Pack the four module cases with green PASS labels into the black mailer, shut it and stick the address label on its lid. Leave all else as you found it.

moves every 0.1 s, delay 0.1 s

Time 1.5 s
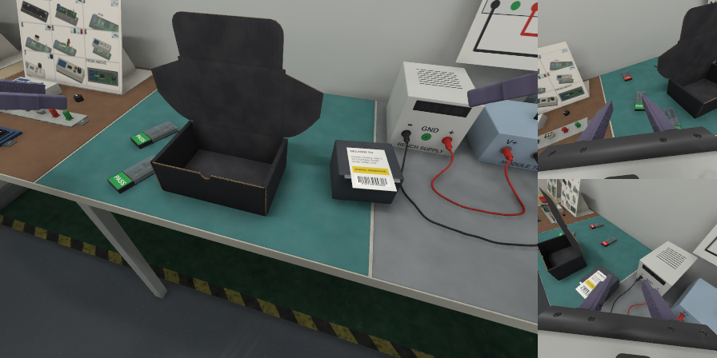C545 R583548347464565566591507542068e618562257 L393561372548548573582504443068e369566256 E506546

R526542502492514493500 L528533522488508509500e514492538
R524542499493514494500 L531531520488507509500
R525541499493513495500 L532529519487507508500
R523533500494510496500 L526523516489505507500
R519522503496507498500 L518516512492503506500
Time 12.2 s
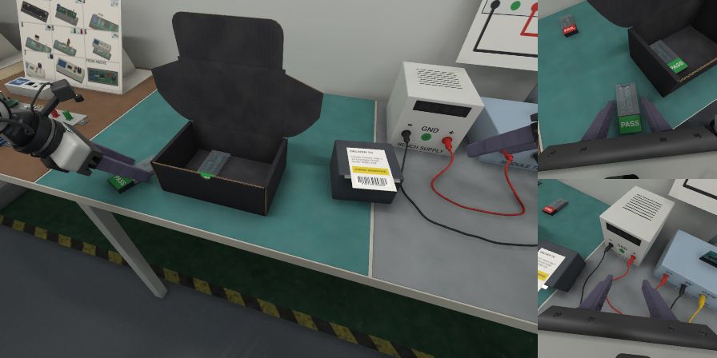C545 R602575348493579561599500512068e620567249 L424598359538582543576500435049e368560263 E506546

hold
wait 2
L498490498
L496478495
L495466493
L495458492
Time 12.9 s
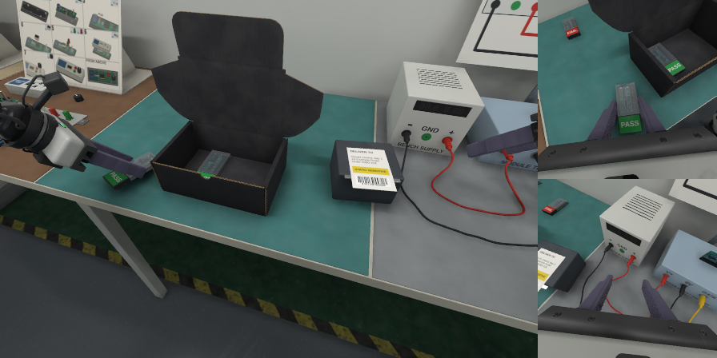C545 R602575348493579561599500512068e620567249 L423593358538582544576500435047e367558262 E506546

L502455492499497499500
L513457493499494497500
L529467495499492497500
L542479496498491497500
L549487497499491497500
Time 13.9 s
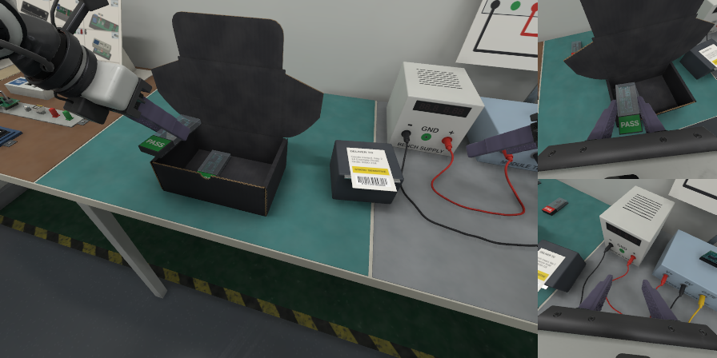C545 R602575348493579561599500512068e620567249 L456566352530581550589494456047e384557288 E506546

L549500499501493502500e537485531
L546503500501494503500e535480527
L534507501501495503500e527485518
L521510501501496502500e518491510
L509507500e508495504
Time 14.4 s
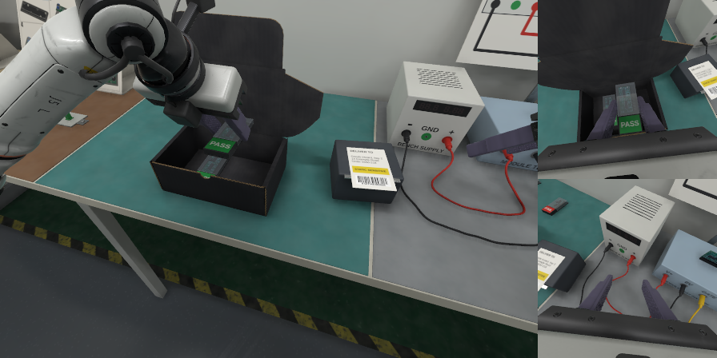C545 R601575348493579561599500512068e620567249 L481567352519582554595499468047e404550304 E506546

hold
L500500500
hold
L500502500
L500509500
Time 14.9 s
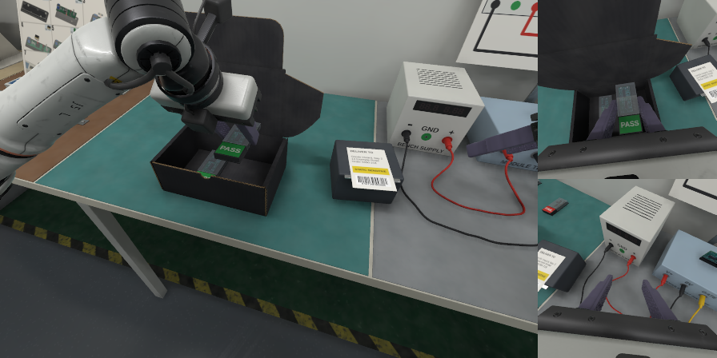C545 R602575348493579561599500512068e620567249 L484569352518582555595500470047e406549305 E506546

L500519501
L500528501
L500535501
L500536502
L500533502
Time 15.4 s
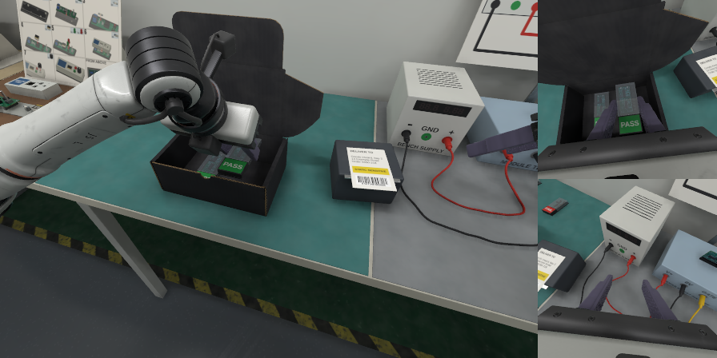C545 R602575348493579561599500512068e620567249 L484581352518582555595500469047e404556302 E506546

L501527502
L501521503
L500516503
L500512503500500500517
L500507502
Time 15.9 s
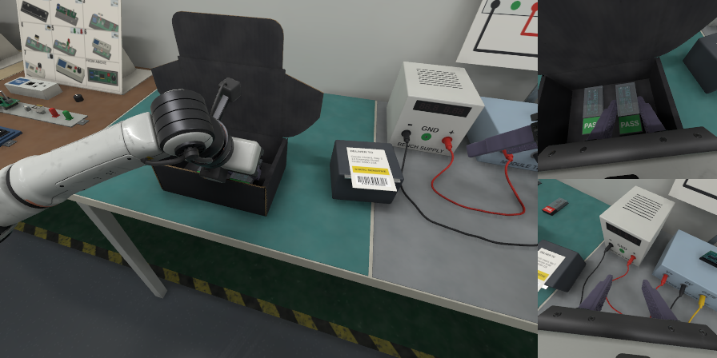C545 R602575348493579561599500512068e620567249 L484595354518582555595500469047e402562299 E506546

hold
hold
hold
hold
E492499
E470497
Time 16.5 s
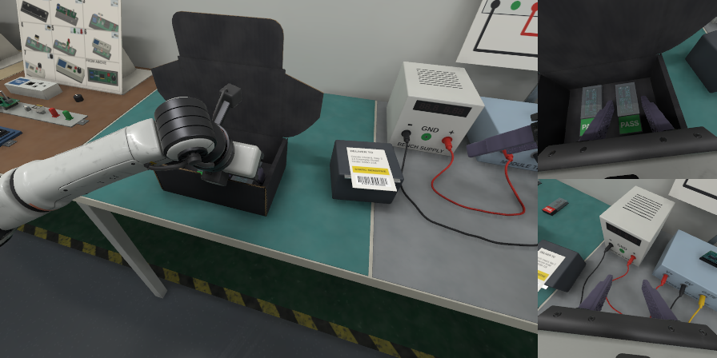C545 R601575348492579561599500512068e620567249 L484597354518582555595500470064e402563299 E506546

E438493
E405490
E382487
E372486
E378486
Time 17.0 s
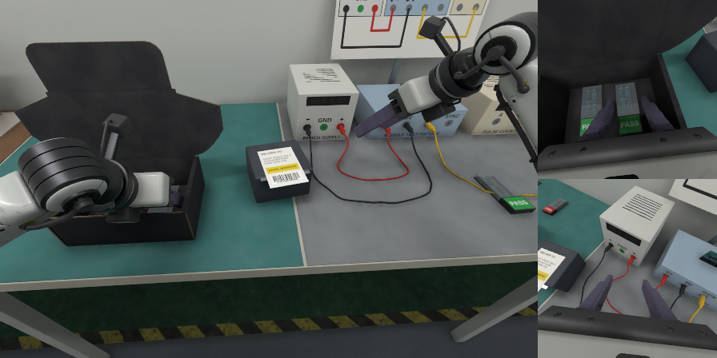C543 R543575381468579552585500553068e602568299 L434598337493582557599500512064e383564253 E482543

E399489
E432493
hold
hold
hold
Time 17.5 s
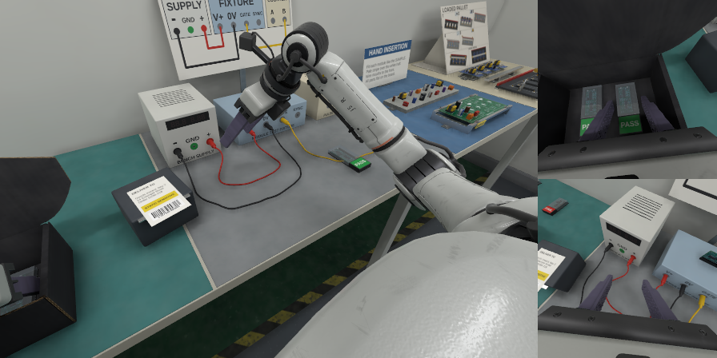C540 R476576386449579533555500584068e564568337 L396599300469582549585500553064e386565202 E456540

hold
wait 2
R502500500 L501498500
R511502499500501500500 L502489497
R524504498501503501500 L504477494
R539506496501504502500 L507464489
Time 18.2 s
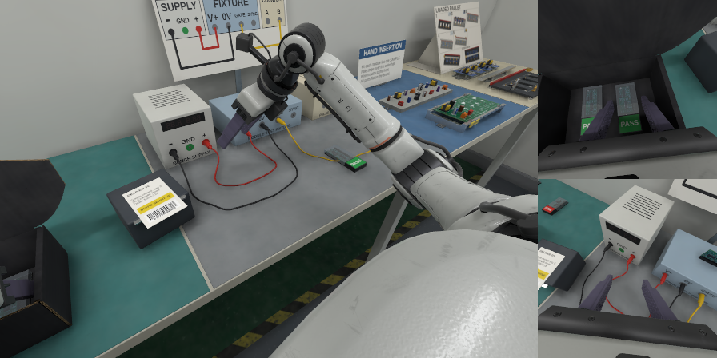C540 R476577386449579533554500584068e565568337 L395597299469582548584500554064e386564201 E456540

R548506494501504502500e544507475 L509453486
R552504494501505501500e537515470 L510449485
R554504495500506501500e528518469 L509449485499500500474e492461504
R556503496499506500500e520520470 L504450482499503500500e489451490
R556501497499507499500 L496452478499507500500e491461479
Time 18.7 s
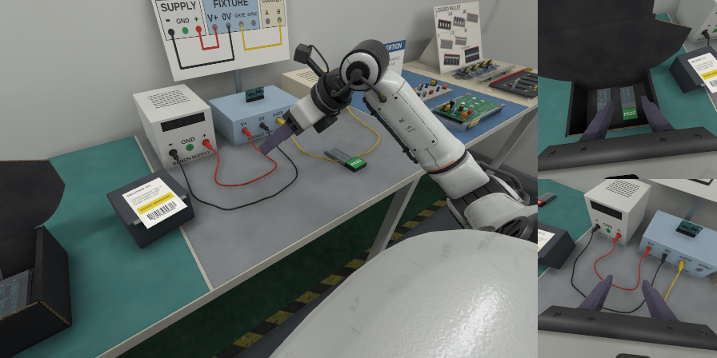C540 R502579383449576540562501579068e586574323 L400572291469582549584500554064e382550203 E456540

R556499498499507499500 L484460475500509500500e494479469
R556500499498507498500 L471468473500509500500e496488461
R557500500497508497500e516499481 L464475471499510499500
R557499501497508497500e523490481 L461480471500510499500
R556500502497508496500e522488484 L459482471500510500500
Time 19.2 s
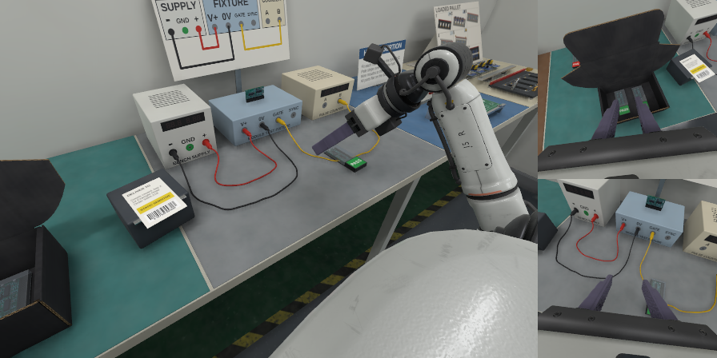C540 R534579382455578545572501570068e593581309 L389551277477582553592500539038e379538185 E456540

R553503504496508496500e520487486 L458483471500510501500
R540508507496507496500e514490490 L459482472500509501500
R524512508497506497500 L462482473500509500500
R511509506 L470485479499507500500
L480489485499505501500
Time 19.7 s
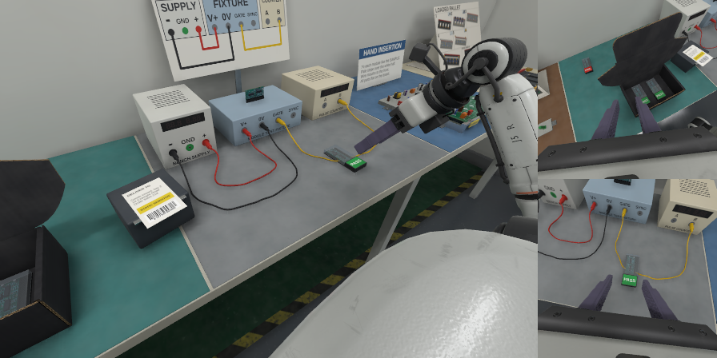C540 R557581385466582545580501560068e601576303 L367541261488582557598499521038e381537168 E456540

L491493492
hold
hold
L500501501500500500500
hold
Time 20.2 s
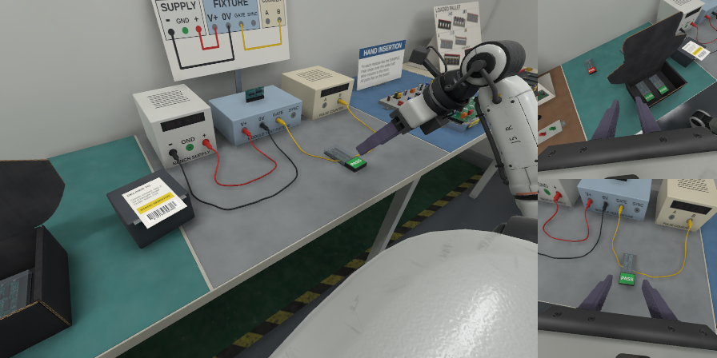C540 R558582385467583545581500559068e601576302 L361537257490582556599500517038e381535168 E456540

R499501501 L500500500
R496509506
R493517511
R491523514
R490525515
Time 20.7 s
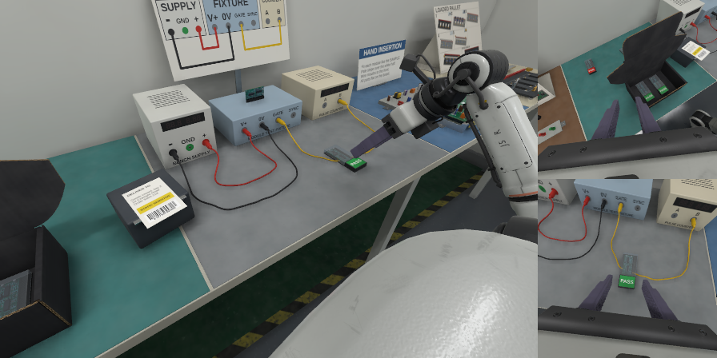C540 R556587389467583545581500559068e601576303 L361537257490582557599500517038e381535168 E456540

R491523513
R493519511
R494515509
R495513507
R497507504
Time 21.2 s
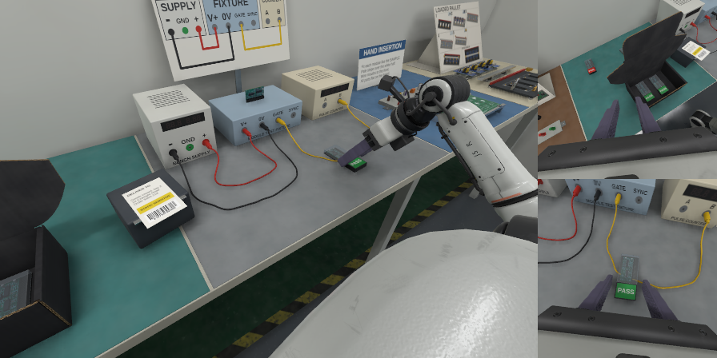C540 R552598395467583545581500559068e600578303 L361537257490582557599500517038e381535168 E456540

R499502501
hold
R500500500500500500466
hold
hold
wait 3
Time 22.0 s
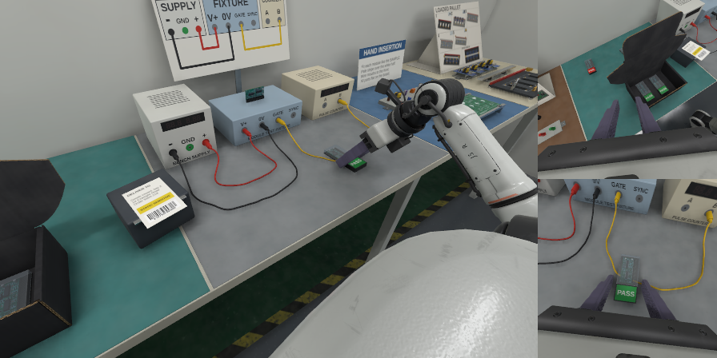C540 R551599396467583545581500559054e599578304 L361537257490582557599500517038e381535168 E456540

hold
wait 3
E509501
E532505
E565510
E593515
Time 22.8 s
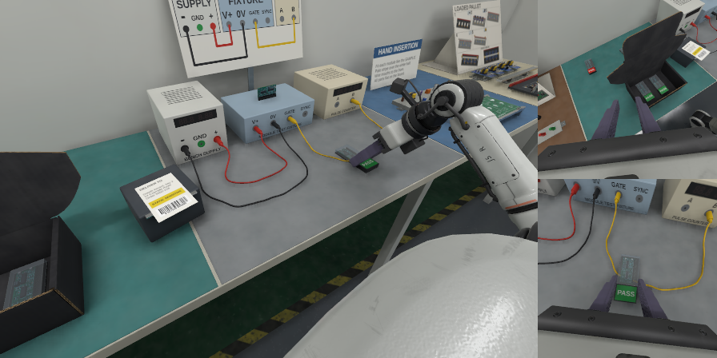C541 R564599391470583547585500553047e605578296 L364537268495582557600500509038e377535177 E460541

E608518
E603517
E579513
hold
hold
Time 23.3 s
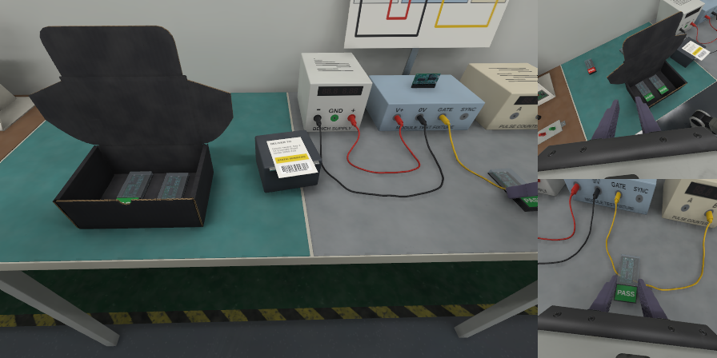C545 R633598339497583556600500504047e622576235 L398536329523582552591500459038e365534244 E490546

hold
hold
hold
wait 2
R500489497
R500476494
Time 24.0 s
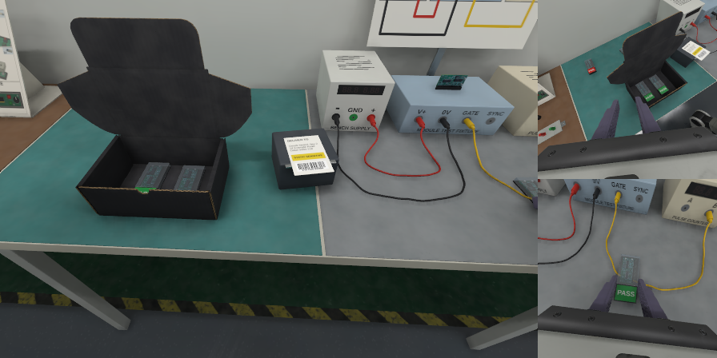C546 R637597333500583556600500500047e622576230 L402536333526582551590500455038e365534249 E492546

R500465491
R498459490
R490466495500497506500
R481478500500493512500
R475488504501491514500
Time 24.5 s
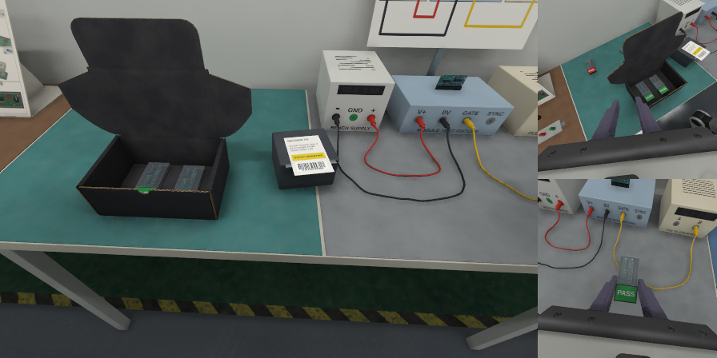C546 R634579330493582556600506503047e625571234 L402536333526582551590500455038e366534249 E492546

R471493506501491515500
R467495507501491516500
R465495506501491517500
R463495505501491517500
R461495505501490516500
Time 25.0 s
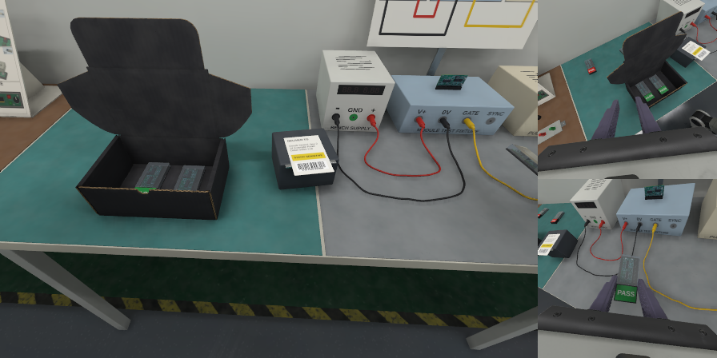C546 R617575333459574553591536521047e626570239 L402536333526582551590500455038e366534249 E492546

R458494505501490516500
R454493505501491516500
R449491504501491516500
R446490503501492515500
R445490503501493513500
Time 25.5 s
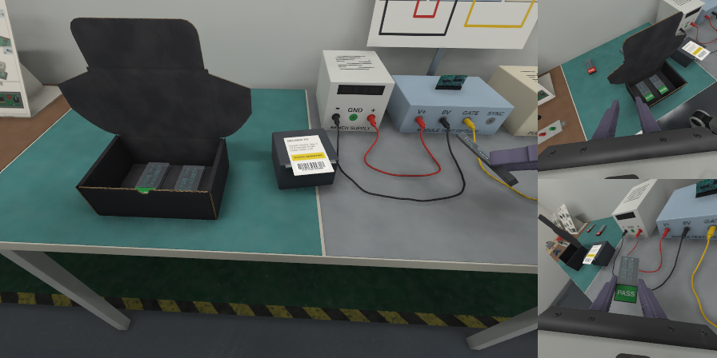C546 R591571335430557544571560536047e624573243 L402536333526582551590500455038e365534249 E492546

R444490502501494511500
R445490501500496509500
R446489500500497507500
R446489500
R446490500e496501512
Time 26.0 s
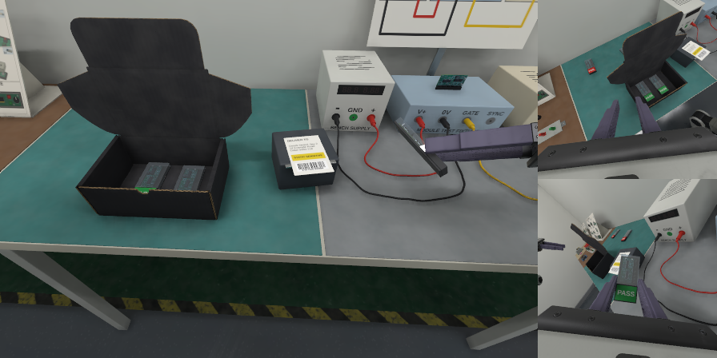C546 R560566336418544537557571542047e620577248 L402536333525582551590500455038e366534249 E492546

R447490499
R448490499500501499500
R449490498500503496500
R449490498500504495500e501480531
R450490498500505494500e488489543
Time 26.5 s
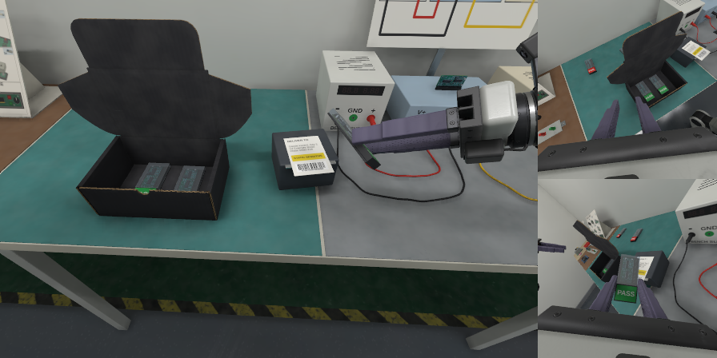C546 R530561335421548538561569540047e621572258 L402536333525582551590500455038e365534249 E492546

R451491498500505493500e474495553
R451491499500506491500e463494560
R450491499500507490500
R450491498500508489500
R451491499500508487500
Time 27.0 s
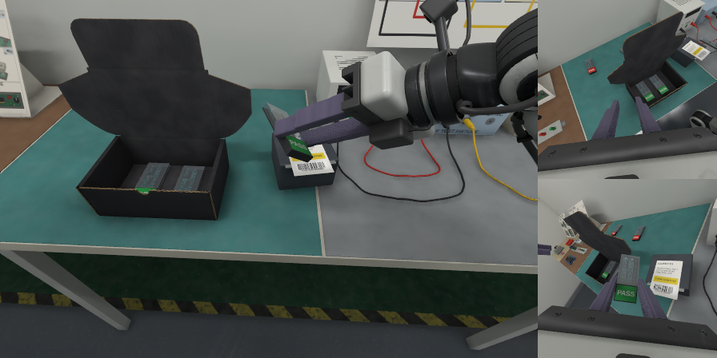C546 R502557334435561545575558531047e605566288 L402536333525582551590500456038e365534249 E492546

R451492500500508486500
R450494499500509486500e427459537
R451497500500509486500e433447525
R452500502500509485500e441439515
R454506505499509485500e441439503
